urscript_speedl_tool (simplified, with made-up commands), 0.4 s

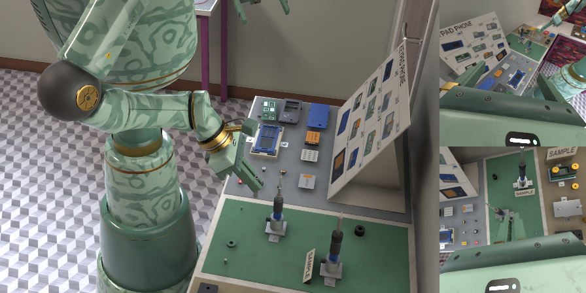R 74 768 877, 59 80 -8, -13 0 -99, 8. L 125 646 1432, 28 41 -87, -96 13 -25, 110. Base. Camera 952, 0 61 79, 100 0 0

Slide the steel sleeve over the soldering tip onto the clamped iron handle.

right: speedl(in_tool([0.126, -0.105, -0.010, 0.14, 0.01, -0.19]), a=5)
right: rq_move(255)
left: speedl(in_tool([0.000, 0.000, 0.000, 0.00, 0.00, 0.00]), a=5)
left: rq_move(0)
set_base([0.000, 0.000, 0.000])
